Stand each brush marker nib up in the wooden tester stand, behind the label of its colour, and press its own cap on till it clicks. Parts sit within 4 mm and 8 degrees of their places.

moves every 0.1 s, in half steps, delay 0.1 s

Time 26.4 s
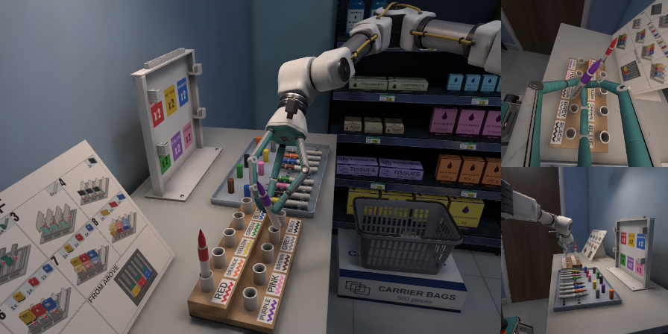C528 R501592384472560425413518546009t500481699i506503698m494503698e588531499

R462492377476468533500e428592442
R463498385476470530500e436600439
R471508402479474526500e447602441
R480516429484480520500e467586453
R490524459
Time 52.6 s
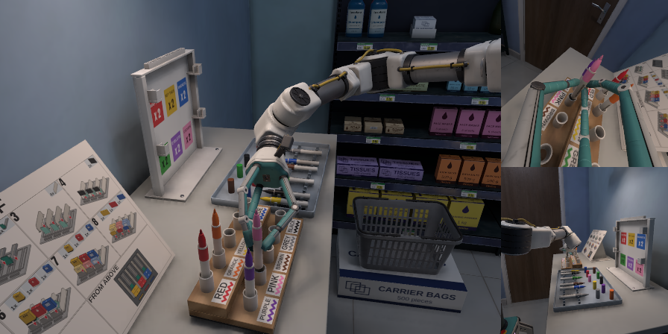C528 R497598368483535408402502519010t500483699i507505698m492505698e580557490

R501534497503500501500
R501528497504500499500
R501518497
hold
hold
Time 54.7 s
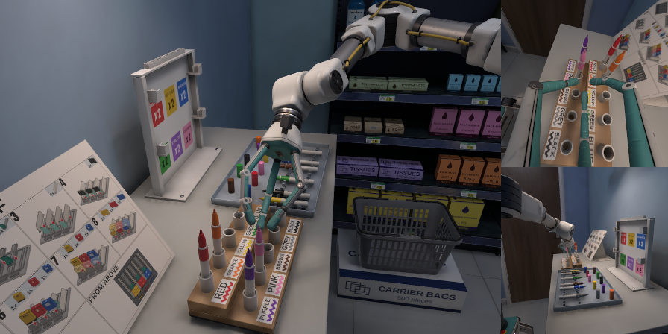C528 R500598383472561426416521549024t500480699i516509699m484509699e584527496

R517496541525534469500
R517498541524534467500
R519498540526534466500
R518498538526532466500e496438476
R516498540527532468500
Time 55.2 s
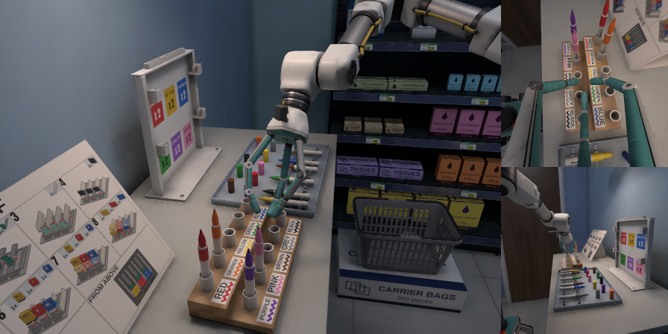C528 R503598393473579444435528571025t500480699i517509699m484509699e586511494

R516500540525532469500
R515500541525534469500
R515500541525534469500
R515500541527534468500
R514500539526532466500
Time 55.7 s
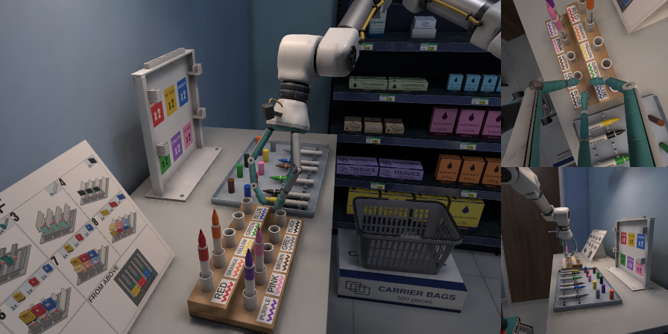C528 R507600403481592464460526588025t500480699i517509699m484509699e584500488

R515500541524532467500
R515500541524532467500
R515502541525532469500e470474455
R512502540527532468500
R512502540527532468500
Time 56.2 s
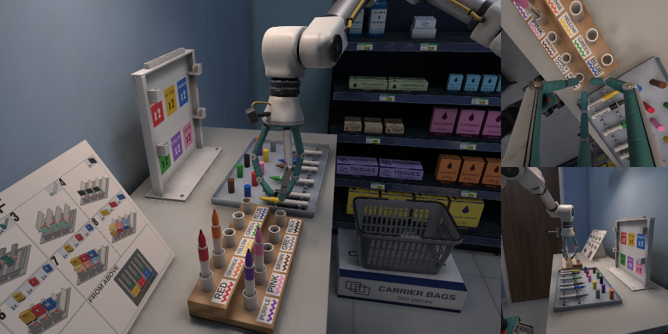C528 R510601413497599483486516598025t500480699i517509699m484509699e579494480

R512502540525534469500
R513502542525534469500
R511504543525534469500
R511506543525532469500
R512512540525532469500
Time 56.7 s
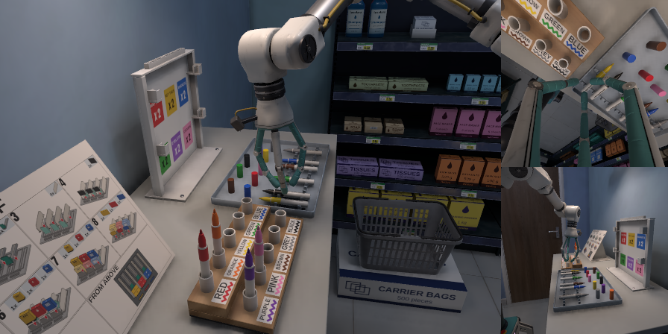C528 R514602423517599499511499599025t500480699i517509699m484509699e573491471

R510522534522528471500
R508532526518524476500
R505538516512514485500e465530473
R503538505
R503526501503502498500
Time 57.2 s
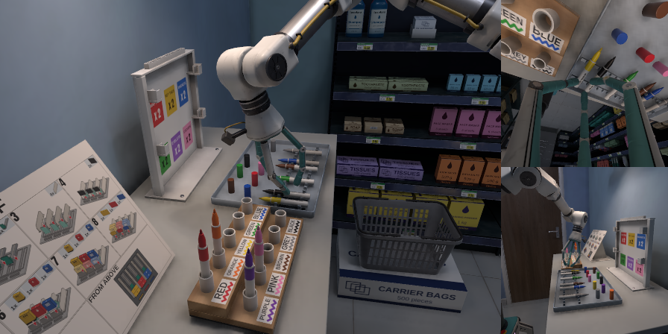C528 R516607430534594507526484595025t500480699i517509699m484509699e565496463

R502514499
hold
hold
hold
R502510499
R500522500500502500500
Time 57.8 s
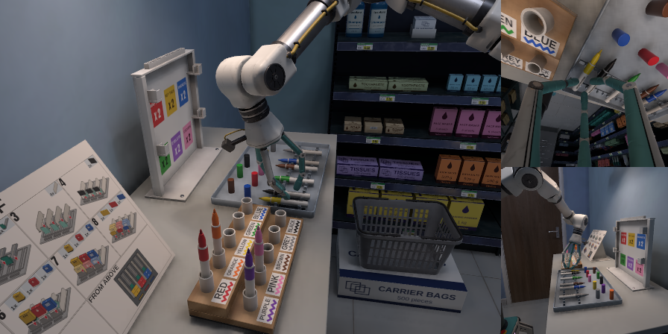C528 R516610430534594507526483595025t500480699i517509699m484509699e563497462

R501534502
R500536500
R502526499
hold
hold
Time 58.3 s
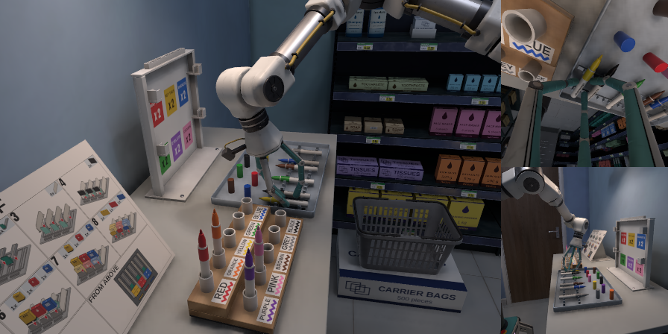C528 R516616431535594507527483595025t500480699i517509699m484509699e562501462

hold
hold
Rt500504500i496498500m504498500
hold
Rt500500501i496498500
Rt500499500i496498500m504498500
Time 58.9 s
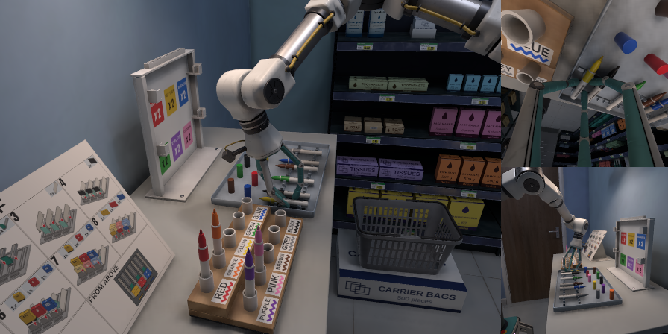C528 R516617431534594507527483595020t500482700i514508699m486508699e562501462

Ri496497500
Ri496497500m504498500
Ri496497500m504498500
Ri500499500m504498500
Rt500504499i496498498m502498499
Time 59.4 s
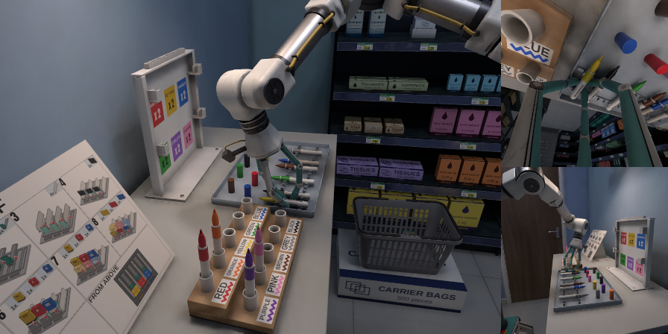C528 R516617431534594507527483595015t500480700i510506700m491506699e562501462

Rt500510497i490494495m508494496
Rt500515495i484490492m513491493
Rt500515495i485489493m514490493
R502490499t500515495i488489494
R502474499i489489495m511490495
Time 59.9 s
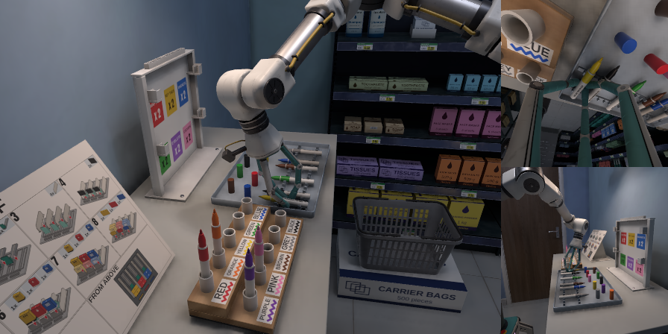C528 R516617431534594507527483595008t500482699i505505698m494505698e562501462

R501458497498496504500t500514496
R501450494494490509500i490489495
R502448492489482517500e536466529
R500448488484476523500e546466541
R495452484478470529500i490488495m510489495e553468549
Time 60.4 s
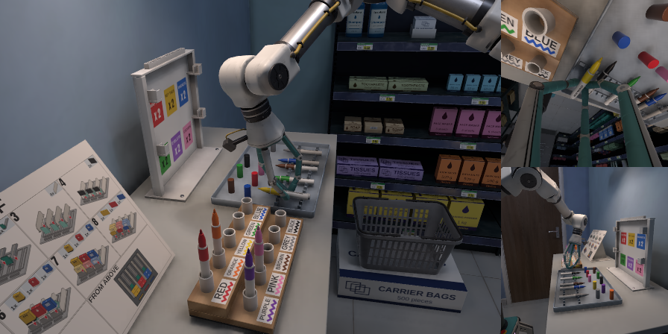C528 R516610430530595506524487596008t500482699i505504698m495505698e565497465

R490458478476468530500e553484556
R485464474476466533500e550492554
R482468469476466533500
R481474467476466533500
R480478465476468533500t500515495i491488495m509489495
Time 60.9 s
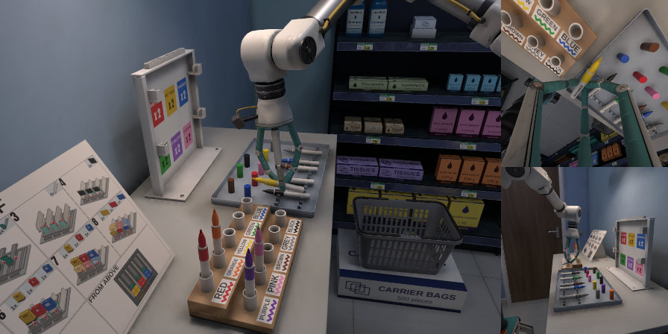C528 R512602426510599495503505600008t500482699i505504698m495504698e576492475

R478480467476468533500
R478480467476468533500
R480482465475466531500
R477482465475466531500
R477484465476466533500
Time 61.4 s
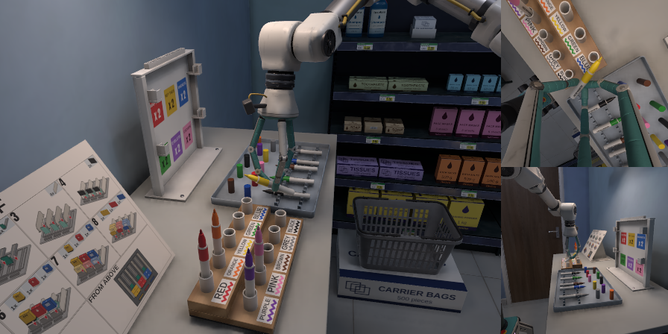C528 R506598418491597478477519596008t500482699i505504698m495504698e583496484

R475484466476466533500i492488495m508489495e525538538
R478484467476468533500e525542538
R476484468476468533500
R475484466476468533500
R476486468476466533500
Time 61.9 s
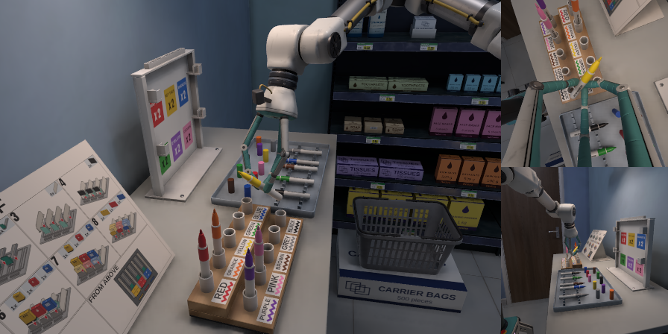C528 R500595410478588459451526583008t500481699i505503698m494504698e588503492

R474486467476466533500i493488496m507489496
R474486467476466533500
R472486468476468533500
R473486465476468533500
R473486465476468533500
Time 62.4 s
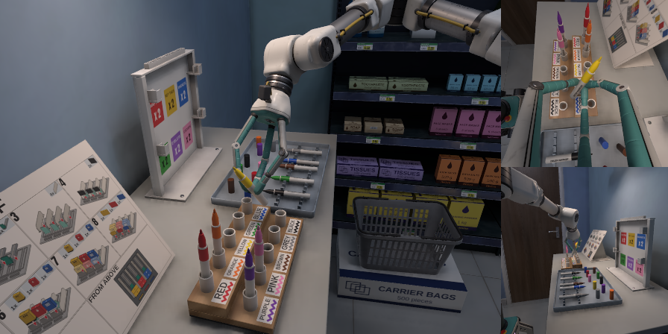C528 R494592403472574439428525564008t500481699i506503698m494503698e589515497

R473486465476466533500
R471486467476466533500i494488496m506488496
R471486467474466534500
R470486465474466534500
R471486464476466533500
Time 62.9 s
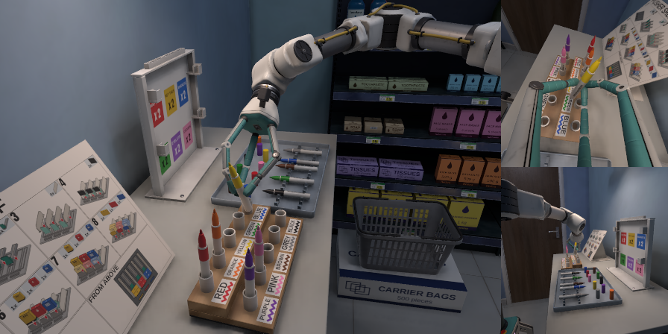C528 R488588395473556422411516542008t500481699i506503698m494503698e586531497

R473492465476470530500
R474502467480474528500e464572466
R480514473484480520500
R488520482
R496520491
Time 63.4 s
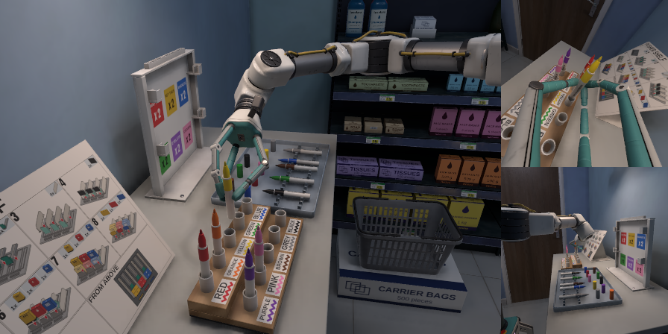C528 R483587388481539410402502521008t500481699i506503698m494503698e579547492

R501512494
hold
hold
hold
hold
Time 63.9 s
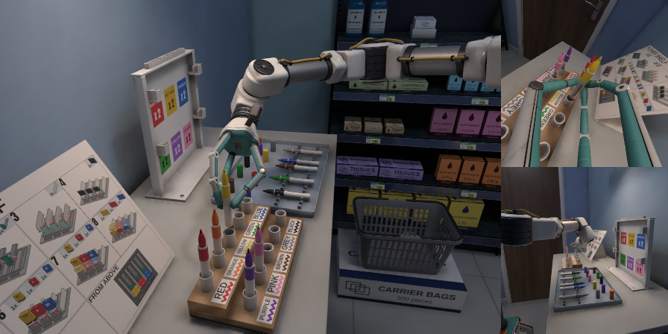C528 R483589387483537409402501519008t500481699i506503698m494503698e578550491

R501506494
R501514490503500501500
R501524490
R500530493
R501534497t500517494
R501536497
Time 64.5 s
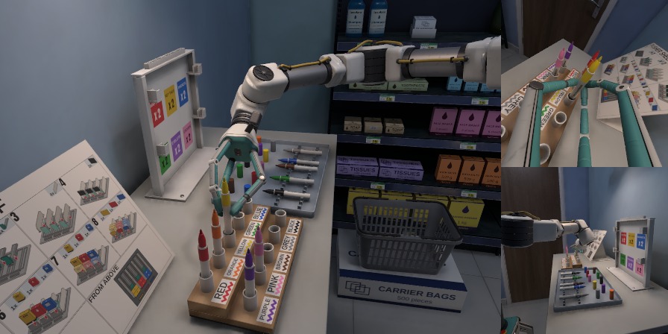C528 R482593386483537409402500519008t500481699i506503698m494503698e578551490

R502534496
R502528496
R502518496
R501508497
R501502497
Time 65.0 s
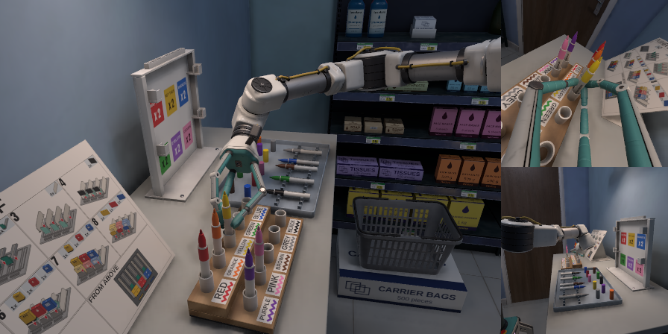C528 R482600386483537409402500519008t500481699i505503698m494503698e578555489

hold
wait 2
R502496499t500513496i496492497m505492497
R502494503t500504499i499497499m502497499e498494501
R503490508t500499500i501500500m499500500
R505484516502500499500t500499500i501501500m499501500
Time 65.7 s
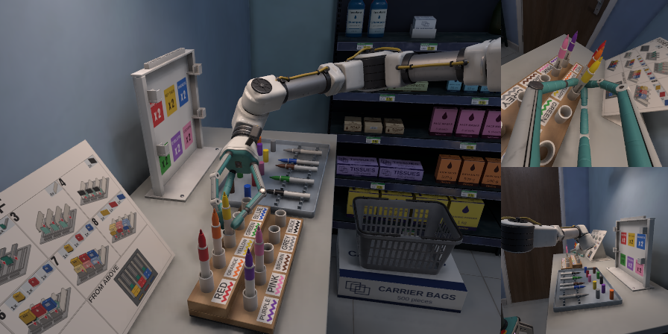C528 R482600386483538409402500519009t500480699i506503698m494503698e578555489

R509476528504506492500t500499500i502501500m498501500
R512466540508512487500t500499500i502501500m497501500
R517460551516522480500t500498500i502501500
R522456555520528475500t500499500i507504501m493504501
R527464559524532470500t500501500i508504501m493505501
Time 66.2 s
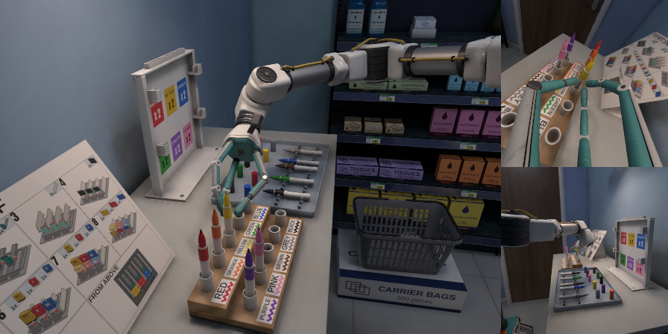C528 R484596393480542411403505524015t500477699i508505699m491504698e581549493

R533476562525532469500t500503500i507504501e544412534
R538488561524532467500t500504500e546418530
R540496560524534467500e544422524
R541500559524534467500e541432519
R541502559525534469500e538434514
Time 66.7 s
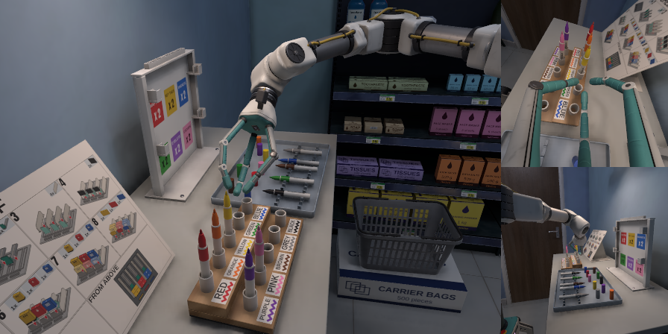C528 R489593406473561425414519547025t500481699i516509700m484509699e590531500

R540502560525534469500
R540502560525532469500
R540502560524532467500
R540504560524534467500
R540504560524534467500
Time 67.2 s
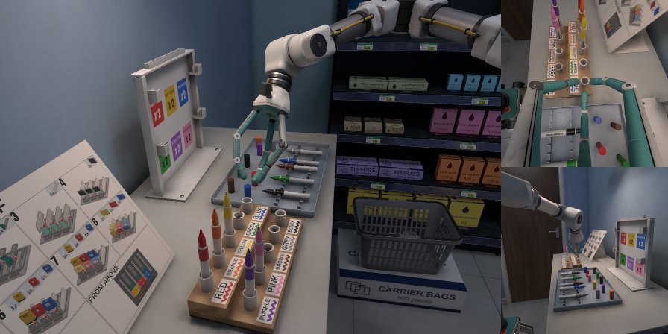C528 R497595420472578443432526569025t500481699i516509700m484509699e597519502

R538504559525534469500
R538502559525532469500e504462492
R538504559525532469500
R537504560527532468500
R537506560526534466500
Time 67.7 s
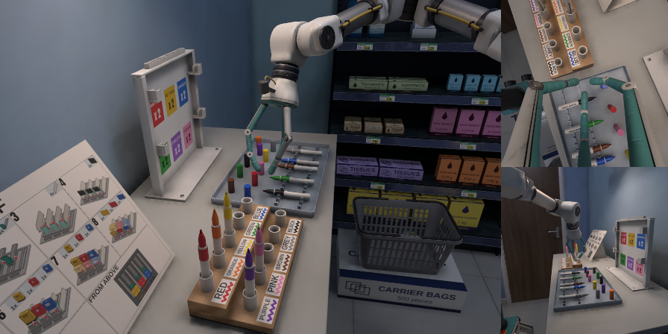C528 R505597434480591463456525586025t500481699i516509700m484509699e600511502

R537506560526534466500
R536506558524534467500e487474484
R537504560525534469500e482472480
R535506561525532469500
R535504561525532469500
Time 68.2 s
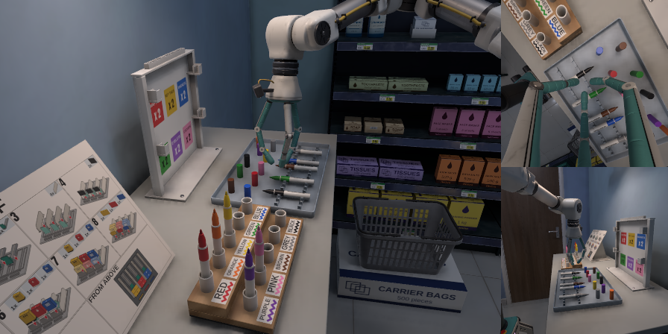C528 R513599448495598482483517597025t500481699i516509700m484509699e598506499

R535506561525532469500e476506489
R535506561525534469500e475512490
R535508561524534467500
R533510562524534467500
R532512560525532469500e466512484
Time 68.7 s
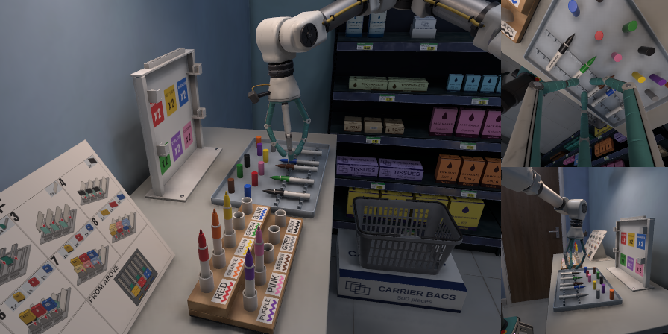C528 R521601462514599498508501600025t500481699i516509700m484509699e594505496

R531524554523528473500e466530491
R527536545519524478500e472538497
R518544527512516485500
R509542513
R504528502
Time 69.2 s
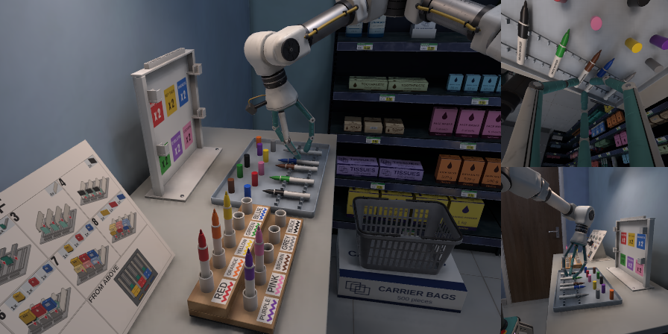C528 R528606473533594506526485595025t500481699i516509700m484509699e588509494

R502514499502500499500
hold
hold
hold
hold
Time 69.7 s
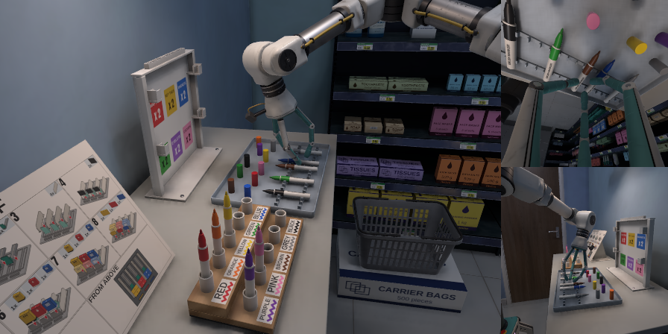C528 R528610474534594507526483595025t500481699i516509700m484509699e587511494

R503510498
R504522495
R505532497
R502534496
R502524496
hold
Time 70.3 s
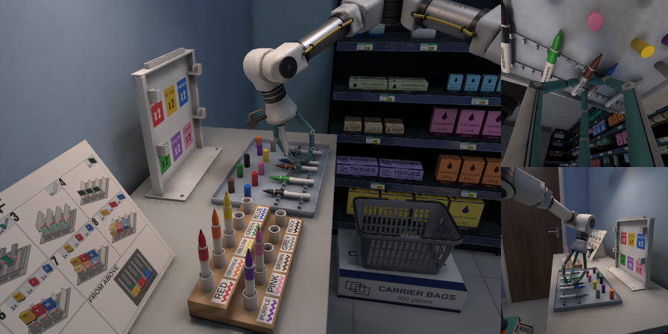C528 R529615473534594507526483595025t500481699i516509700m484509699e586513494

hold
hold
hold
hold
Rt500505500i495497500m504498500
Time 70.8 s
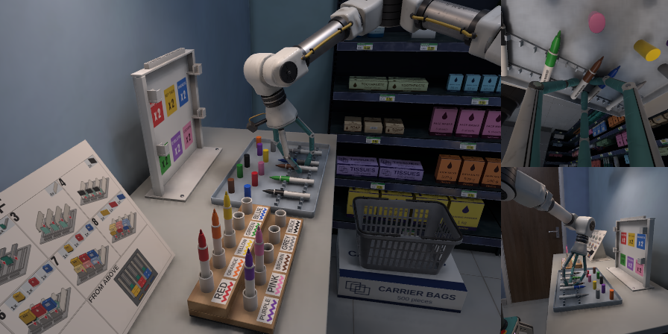C528 R529617473534594507526483595025t500481699i516509700m484509699e586514494

hold
Rt500500501i495497500m504498500
R502498499t500499499i499499499m504498500
Rt500499499m504497500
Rm504497500
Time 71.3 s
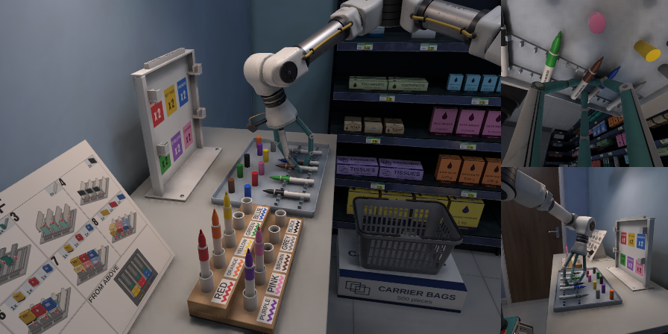C528 R529617473534594507526483595018t500482700i512507700m488507699e586514494

Rt500505499i494497498m503498498
Rt500511497i488493496m509494495
Rt500516495i483490493m515491492
Ri486489494m513490494
R501488497t500515495i491489495m509490496
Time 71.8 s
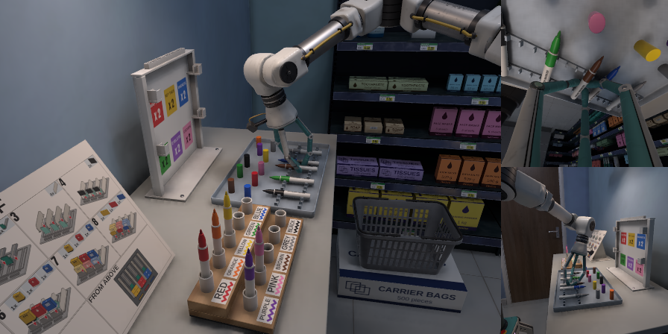C528 R529617473534594507526483595009t500483699i506506698m494506697e586514494

R501470497t500514496i492489496
R501450494498498504500i493489496m508490496
R501436487494492509500e528474510
R498434475489484517500i493488495m507489496e540474517
R494440458482476524500e546482523
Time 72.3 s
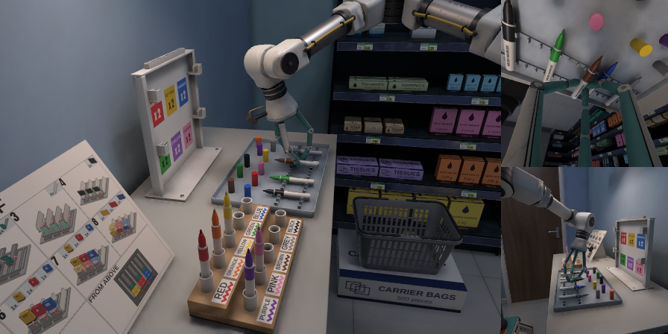C528 R528611473533594507525485595009t500483699i506506698m495505697e588512495

R490452444480470528500e551492526
R489466436476468530500i493488496m506489497e546504527
R487476429478466531500e543508525
R486482428475466531500e540514524
R485484426476466533500t500515495i494488496m505489496e536516522
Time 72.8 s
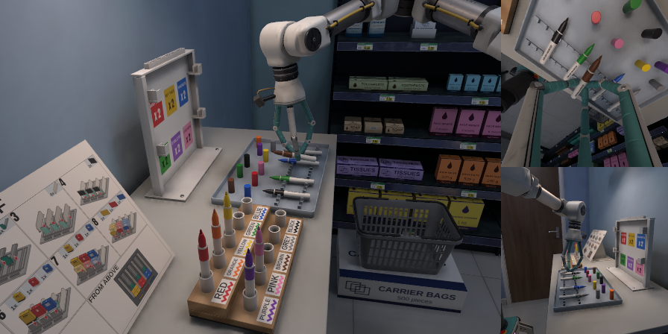C528 R525602462514599498508501600008t500483699i506505698m495504698e597509500

R484486429475468531500
R484486429476468533500
R484486429476468533500i495488496m504489497
R484488429476466533500
R483488427475466531500
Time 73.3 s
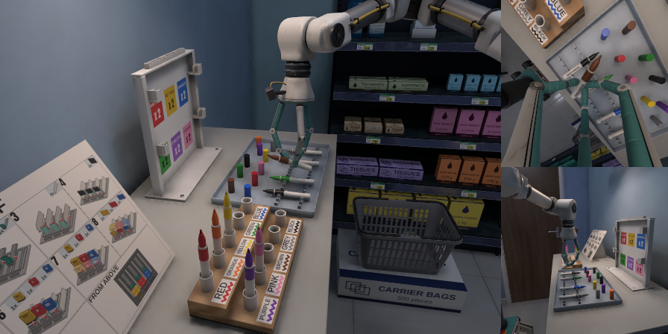C528 R520600447494598483482516597008t500482699i506504698m495504698e604512504

R483488427475466531500i496488496m503489497
R482488428475468531500e522524512
R483488430476468533500
R483488430474468534500
R482490428476466533500
